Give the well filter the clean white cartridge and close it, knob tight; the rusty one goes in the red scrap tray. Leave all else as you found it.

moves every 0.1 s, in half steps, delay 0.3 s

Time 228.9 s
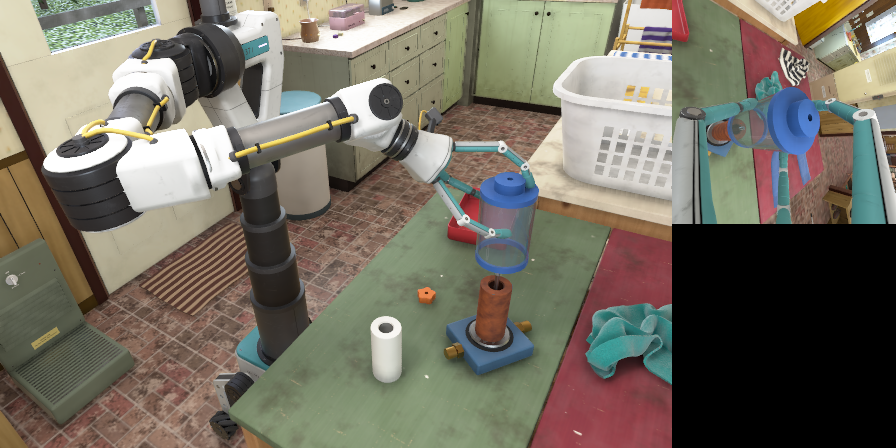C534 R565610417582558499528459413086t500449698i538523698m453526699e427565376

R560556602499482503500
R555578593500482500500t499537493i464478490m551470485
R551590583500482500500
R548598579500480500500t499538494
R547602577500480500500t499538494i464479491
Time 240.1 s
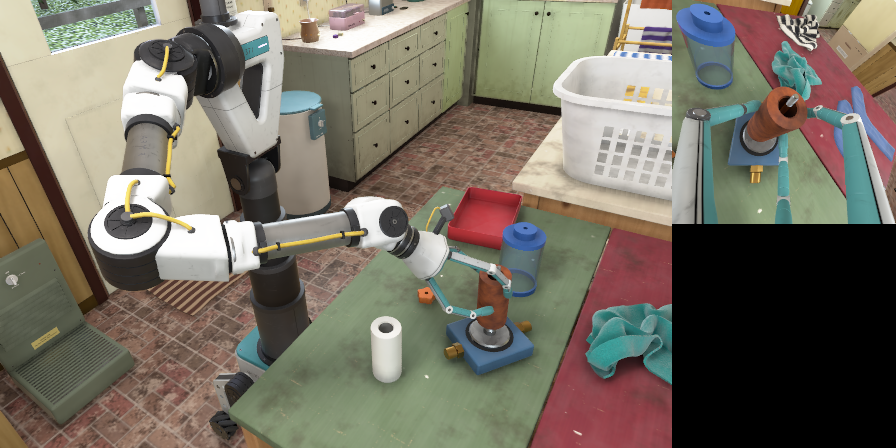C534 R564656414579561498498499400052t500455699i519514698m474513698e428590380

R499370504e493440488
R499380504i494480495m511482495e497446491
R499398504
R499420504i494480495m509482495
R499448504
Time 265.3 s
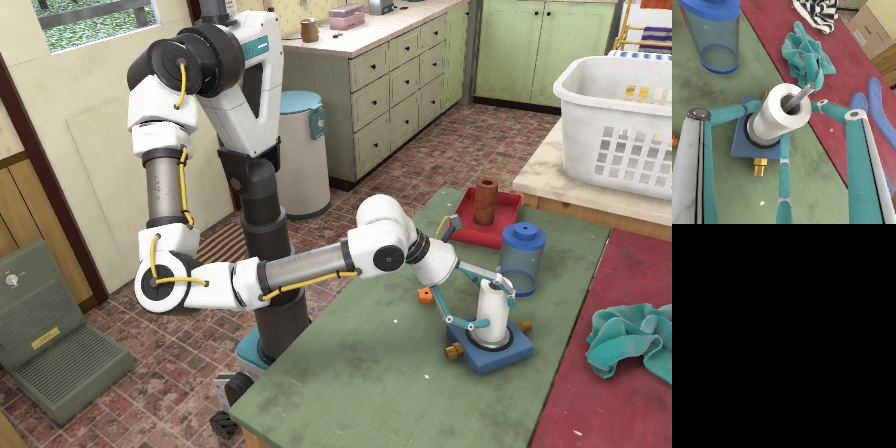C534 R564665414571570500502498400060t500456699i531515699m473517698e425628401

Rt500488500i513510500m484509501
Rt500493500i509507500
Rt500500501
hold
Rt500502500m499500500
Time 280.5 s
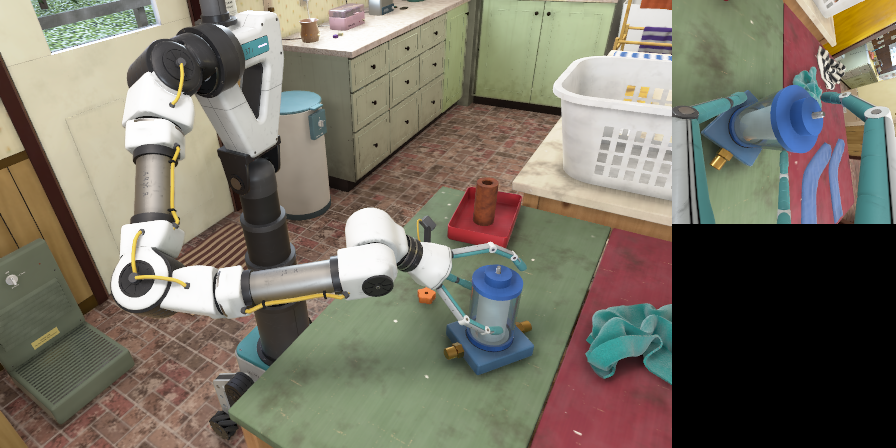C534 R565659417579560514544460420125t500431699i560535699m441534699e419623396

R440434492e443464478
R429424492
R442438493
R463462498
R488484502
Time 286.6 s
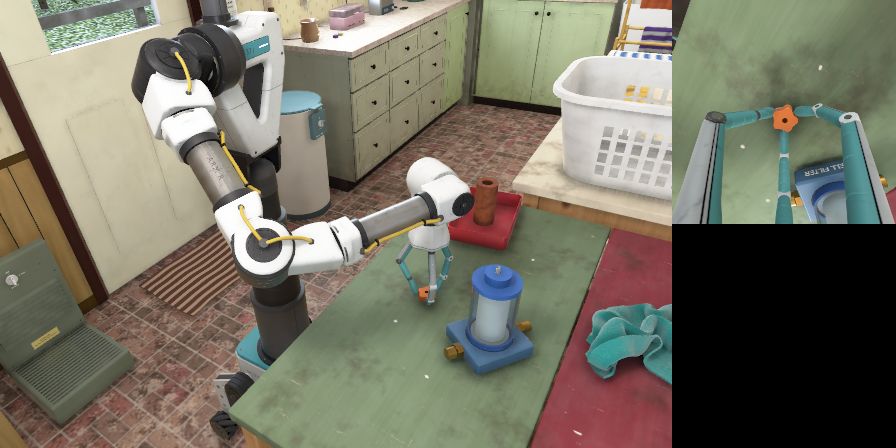C534 R539689454500600500588501453033t500478699i521513699m481512699e463620408

R523370468498484501500e534400454
R528370460500480500500e534384452
R530372455500478500500e530376453
R534374452501478502500e525386463
R533376450501478502500e523382468
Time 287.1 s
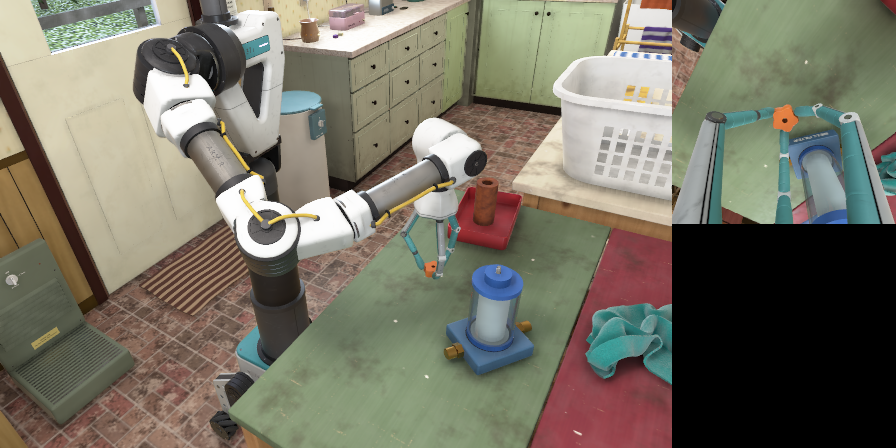C534 R542667450500600500591500458033t500478699i521513699m481512699e467610404

R538380446501480502500e519390476
R541388438500480500500e516388479
R551408424500484500500e515406488
R559434411e516432498
R565462402
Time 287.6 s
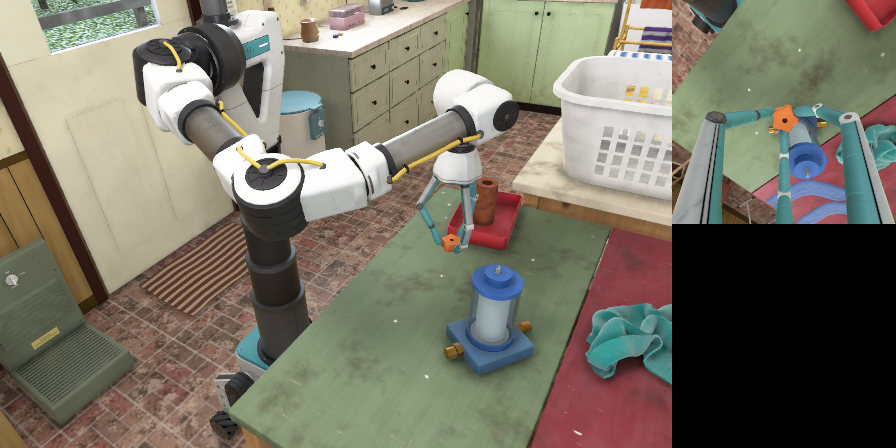C534 R549642440499600500596501472033t500478699i521513699m481512699e473586396

R563488405
R550510427497498499500
R533526450
R516526475
hold
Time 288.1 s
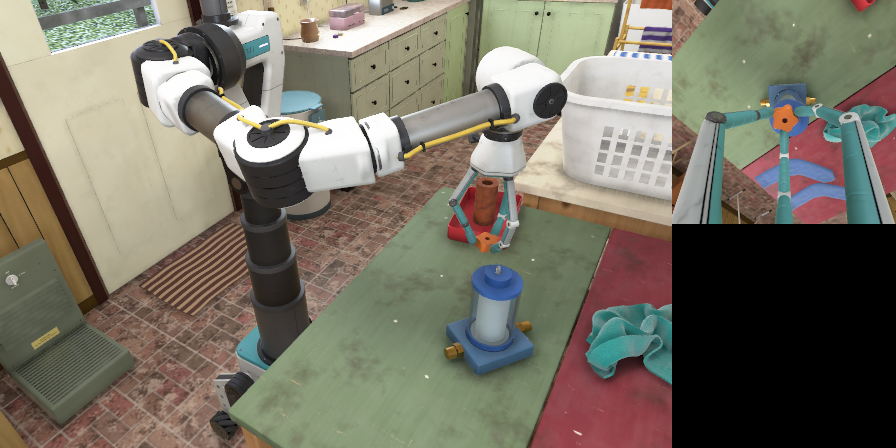C534 R561633422499600501597501477033t500478699i521513699m481512699e477573396

hold
hold
Rt500519494i474483490m526486490
hold
hold
hold
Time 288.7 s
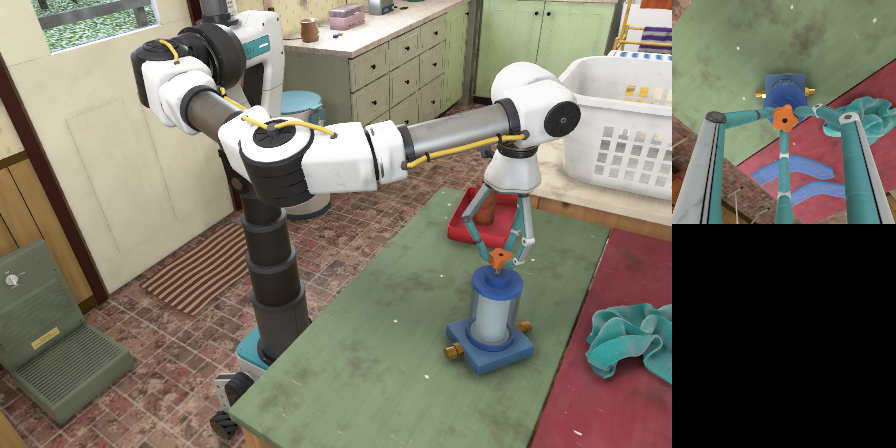C534 R564636417499600499598501478033t500478699i521513699m481512699e478573397

hold
R499500504
R499504504
R499508504
R499510504
R501512504
R499512504
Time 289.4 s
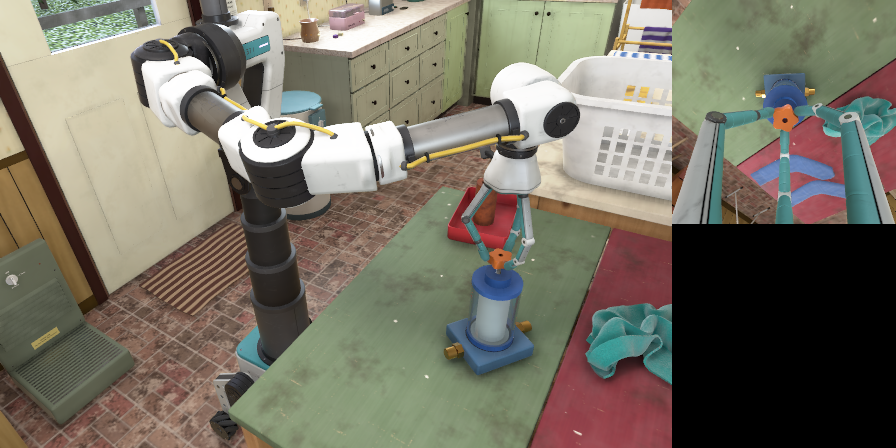C534 R564637417499600499598501478033t500478699i522512699m481512699e478573397

R499512503
R499510503
R499510503m525485489
R499510503
hold
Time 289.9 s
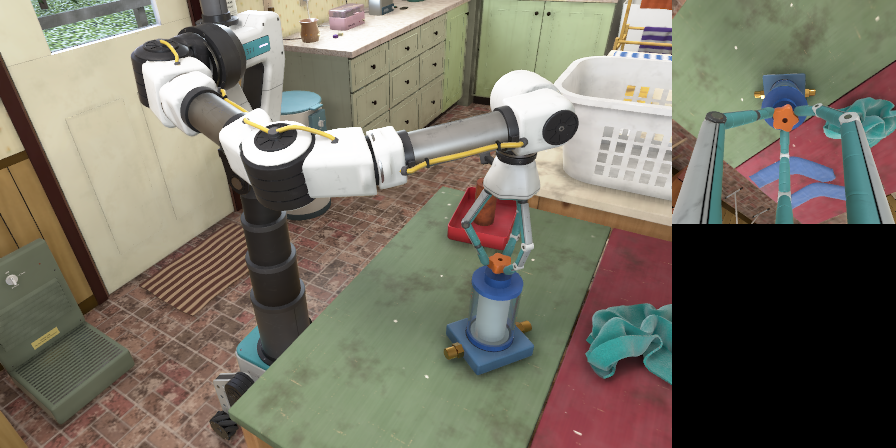C534 R564640417499600499598500478033t500478699i522512699m481512699e478575397

hold
hold
R499500504500520500500
R499500504500544500500
R499500504500580500500i473485489m524485490
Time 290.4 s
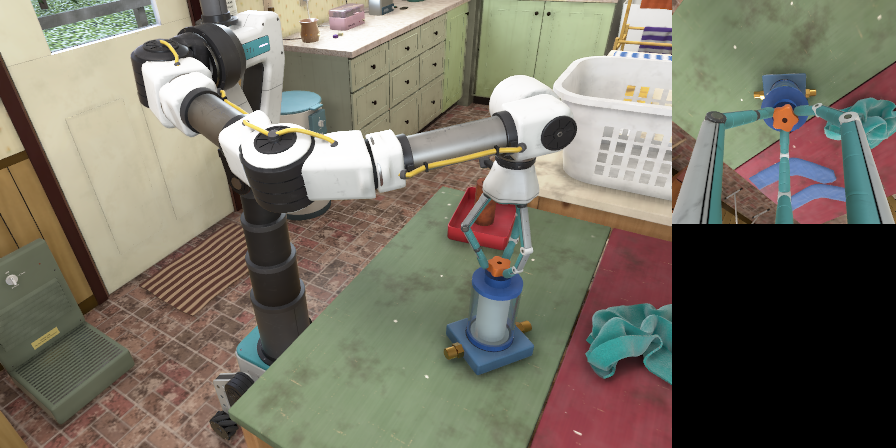C534 R564641417500600499598500478033t500478699i522512699m481512699e478576397

R498500505498610501500
R498500507498630501500
R498500507497640499500
R500500506497644499500
R500500506497644499500
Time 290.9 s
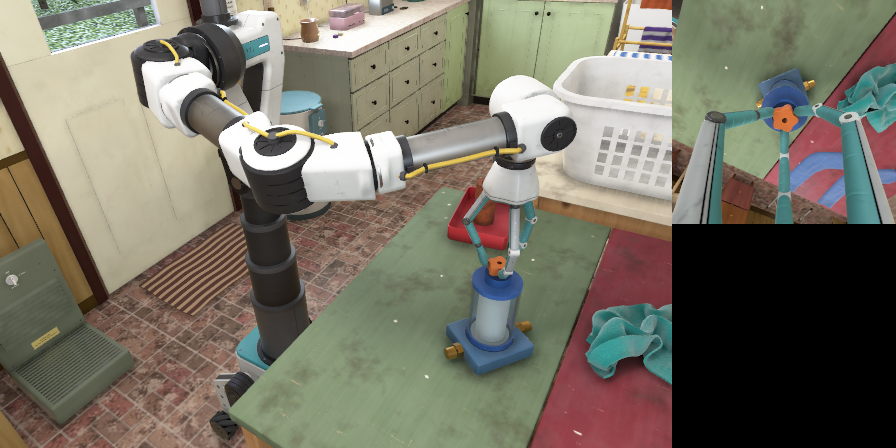C534 R564641417499600500580500440033t500478699i521512699m481512699e478576397

R500500506500646500500e502520506
R500500506500646500500
R500500506500646500500
R500500506498644501500
R502500506497644499500
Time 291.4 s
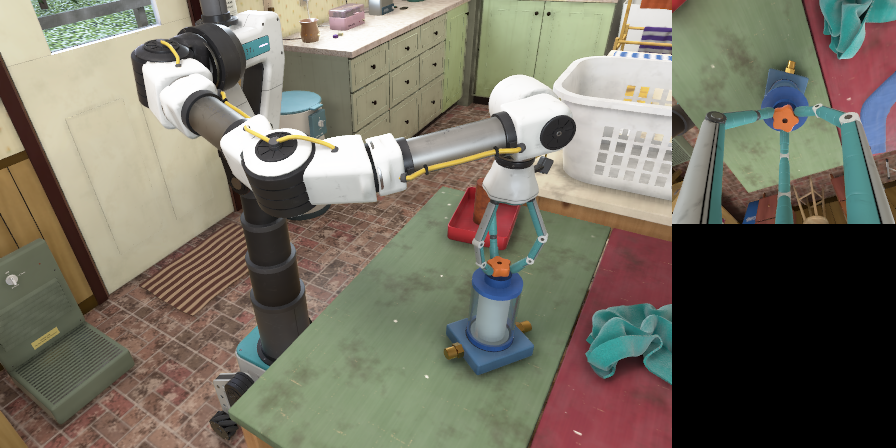C534 R564641417500600500495500400033t500478699i521513699m481512699e478578398

R502500506497644499500
R501500504497646499500
R501500504500646500500t501518495i474484490m524483490
R501500504500646500500e505520509
R501500504500644500500
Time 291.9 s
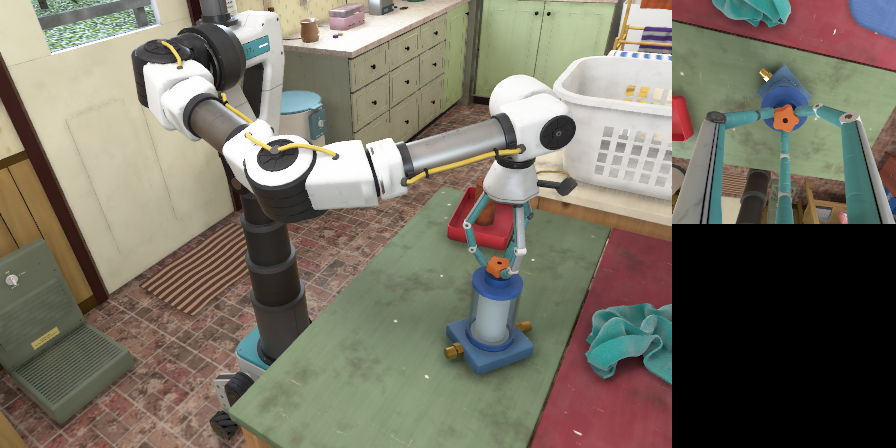C534 R565641417500600499414499448033t500478699i522513699m482512699e479581399

R501500504497644499500
R501500504497644499500
R501500504498644501500
R501500502500646500500
R501498502500646500500t501519494i472486489m523484490
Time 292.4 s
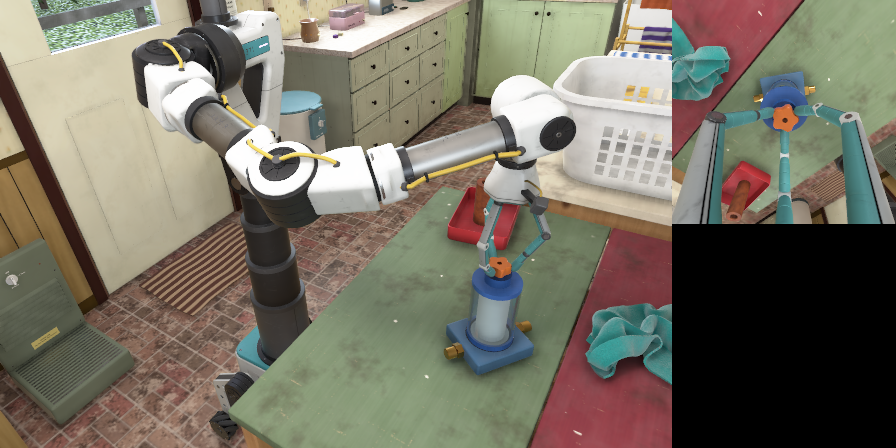C534 R565641417500600500410500543033t500478699i522512699m482512699e479584400

R501498502499646498500e498506501
R499498503497644499500
R499498503497644499500
R499498503498644501500e500500500
R499498503500644500500
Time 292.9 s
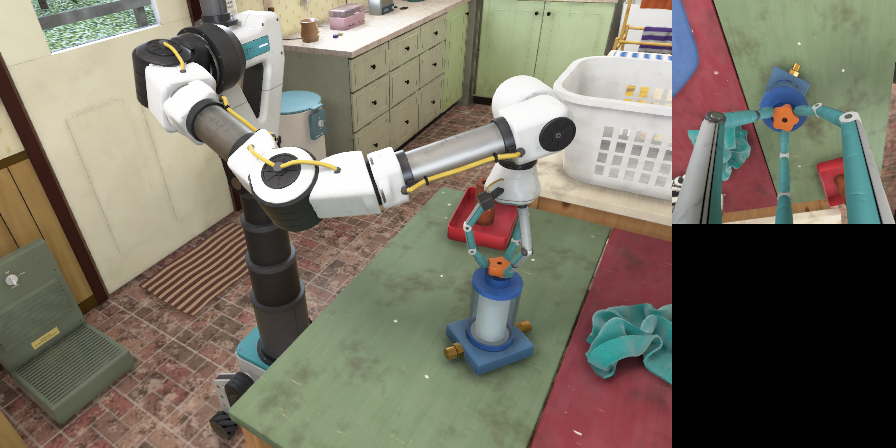C534 R565642417499600500486500599033t500477699i522512699m482511699e479586401

R499498503499644498500
R499498503499638498500
R499498503499602498500
R499498503500558500500
hold
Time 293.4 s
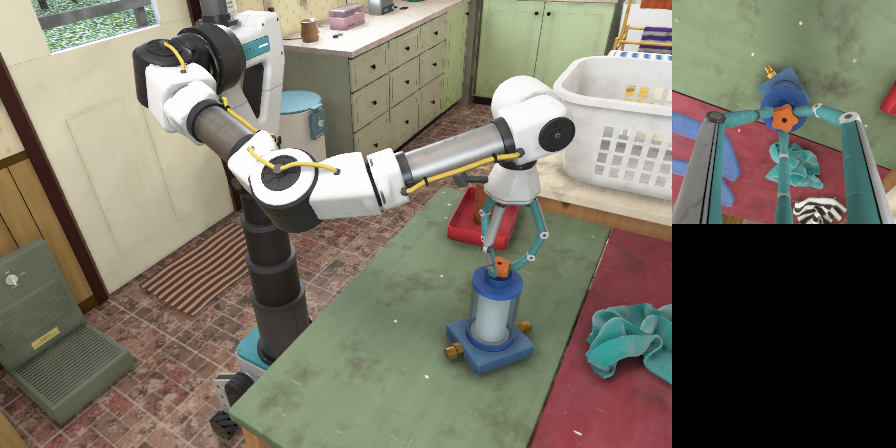C534 R565642417499600499574501567033t500477699i521512699m481511699e479587401

hold
hold
hold
R499498503500496500500t501510497i487492496m512493496
R499498503500492500500t500499500i500500501m500500501
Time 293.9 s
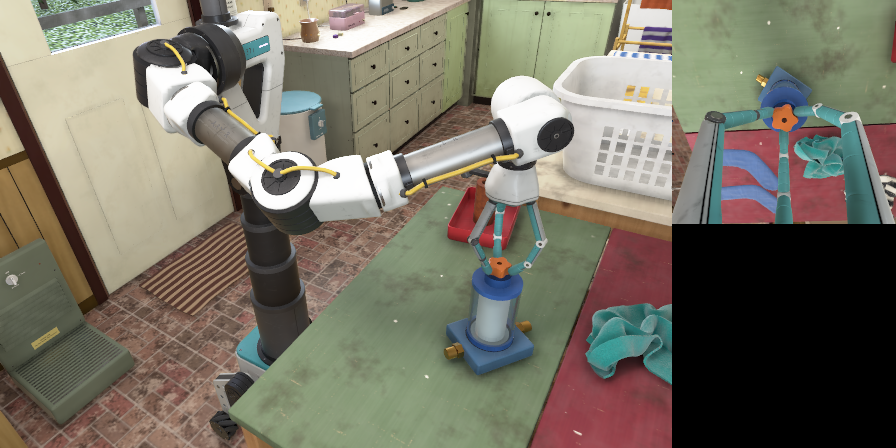C534 R565642417499600500593501538033t500477699i521512698m481511699e479588402

R499498503500486500500i501500500m499500500
R499498503499478498500t500499500i501501500m499501500
R499498503499466498500t500499500i501501499m499501499
R499498503502448499500t500498500i502501500m499502500
R499498503500416500500t500497500i503501500m498502500
R499498503500384500500t500497500m497502500
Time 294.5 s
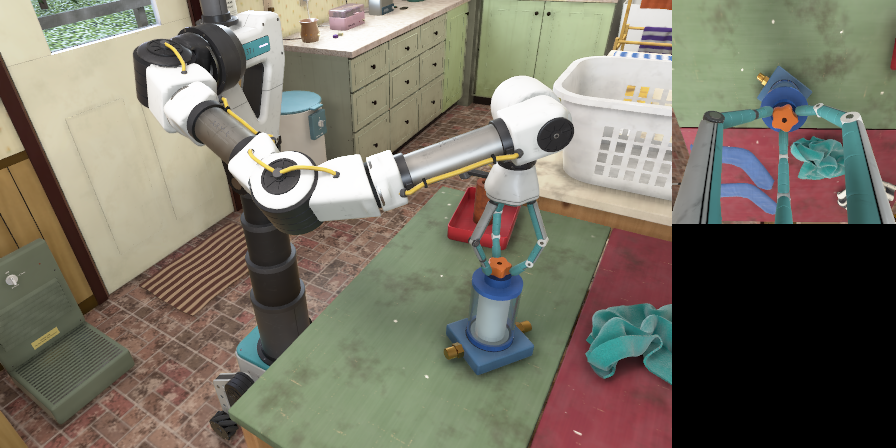C534 R565642417500600500589500545038t500475699i523514699m479512699e479588401

R499498504500362500500t500498500i501500500m497502500
R498496505500352500500
R499496504500348500500t500499500
R499498503500348500500m499500500
R499498503500346500500
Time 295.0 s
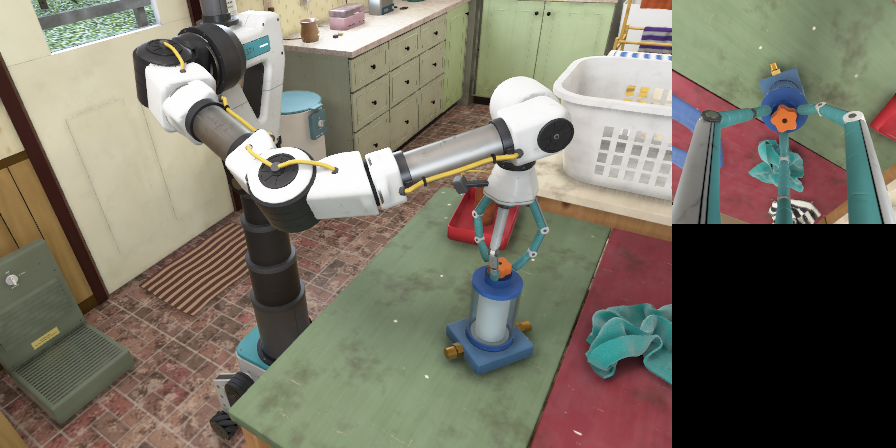C534 R565642417500600500542500591046t500471699i526515699m475514699e478586400

R499496503500346500500
R499498503500346500500
R499496503500346500500
R499498503500348500500
R499496504500348500500
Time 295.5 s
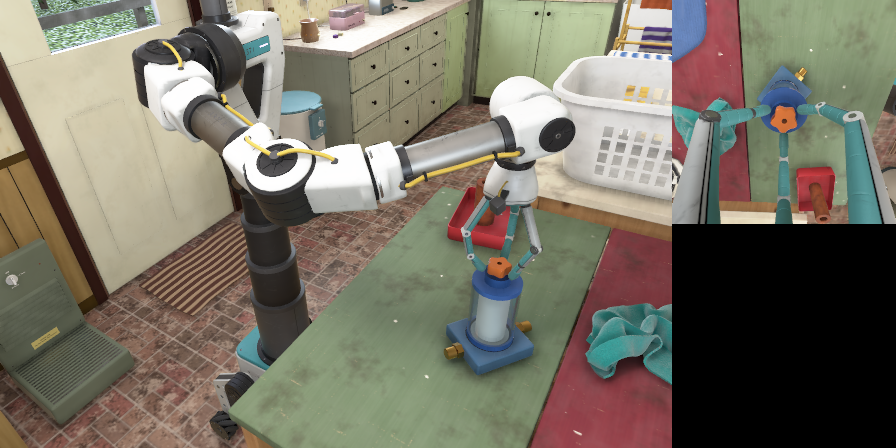C534 R565642417500600500443500582047t500470699i526515699m474515699e478582399

R499498504500348500500
R499496503500346500500
R499496503502346499500
R499496503502346499500
R499498504500346500500
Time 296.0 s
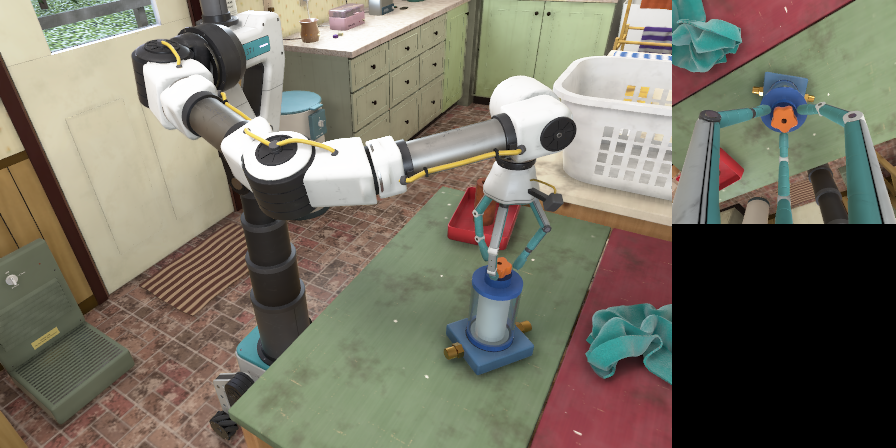C534 R565642417500600500400500492047t500470699i526515699m474515699e478579398

R499498504500346500500
R499498504500346500500
R499496503500346500500
R499496503500348500500
R497498503500348500500
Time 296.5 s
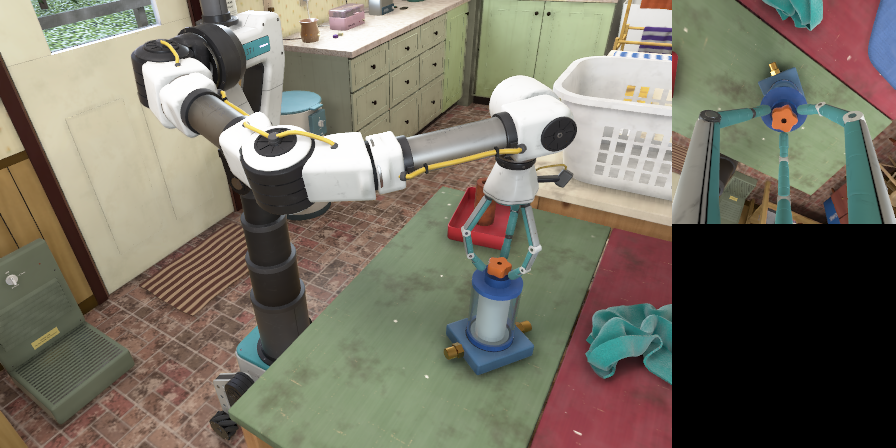C534 R565641417500600500457500410047t500470699i526515699m474515699e478576397

R499498504500348500500
R499498504500346500500
R499496503500346500500
R499496503500354500500
R499498503500392500500
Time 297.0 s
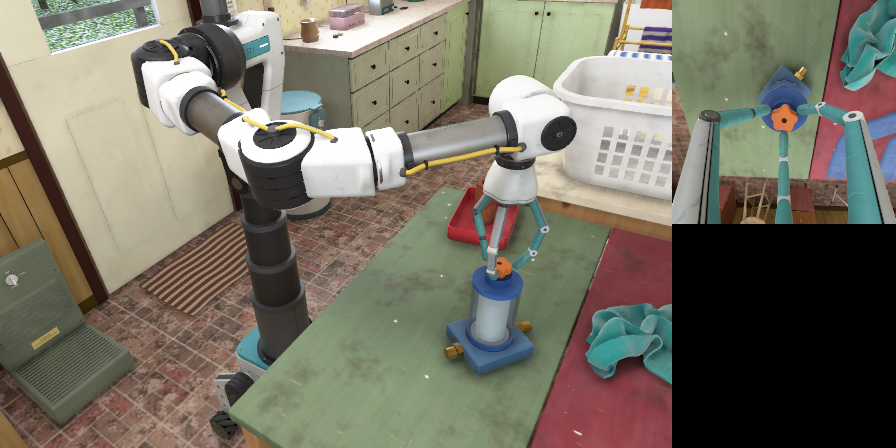C534 R564641417500600500557500418047t500470699i526515699m474515699e478574397

hold
hold
hold
hold
hold
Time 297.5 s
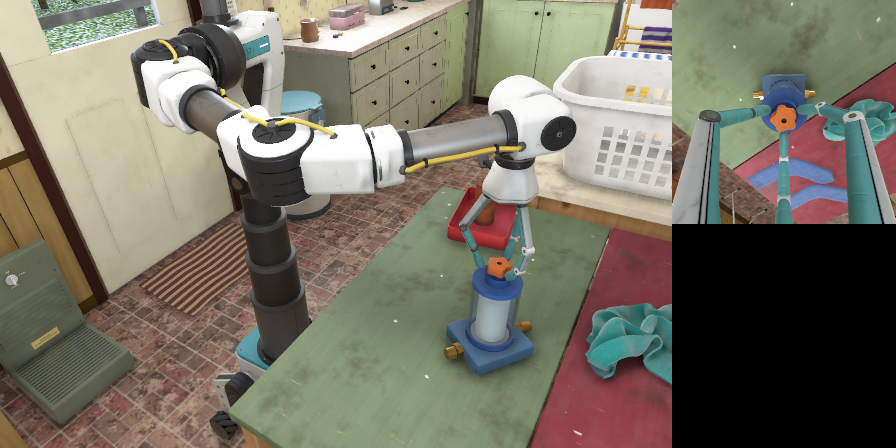C534 R564641417500600500598500481047t500470699i526515699m474515699e478573397

R499496503500504500500t500504500i497498500m504498500
R499496503500508500500
R499496503500514500500t500504500i497498500m504498500
R499498503500522500500t500504500i497498500m504498500
R499498504500536500500t500504500i497498500e501510502
R499498504500552500500t500501500i499500500m500499500
